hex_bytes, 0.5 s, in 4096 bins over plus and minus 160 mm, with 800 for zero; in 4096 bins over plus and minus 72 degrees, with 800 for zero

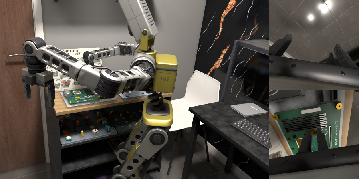R -257 708 1565, 0 100 0, 51 0 -86, 15. L -333 466 873, 0 100 0, 89 0 -45, 110. Base. Camera 798, 3 41 91, 100 -7 0

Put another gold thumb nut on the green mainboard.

60564A7D28077FD5AAE7D800800800800800800000800800800
